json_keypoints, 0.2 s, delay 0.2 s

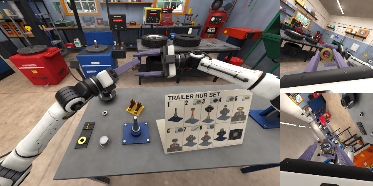R 549 -5 1151, 2 100 -7, -68 -3 -74, 76. L 541 12 1159, 70 -71 10, -61 -52 59, 53. Base. Camera 153 -4 1338, 74 -3 -67, -5 -100 0
{"right": {"points": [546.8, -125.1, 1158.6, 581.7, -3.8, 1185.8, 516.9, -7.1, 1115.4]}, "left": {"points": [457.5, 97.4, 1146.9, 518.7, -7.0, 1180.2, 563.7, 31.3, 1136.9]}, "base": [0.0, 0.0, 0.000]}

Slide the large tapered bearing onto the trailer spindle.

{"right": {"points": [545.8, -123.4, 1159.4, 580.8, -2.0, 1186.8, 515.9, -5.3, 1116.3]}, "left": {"points": [457.5, 97.4, 1147.1, 520.3, -5.5, 1178.9, 562.0, 29.8, 1138.8]}}
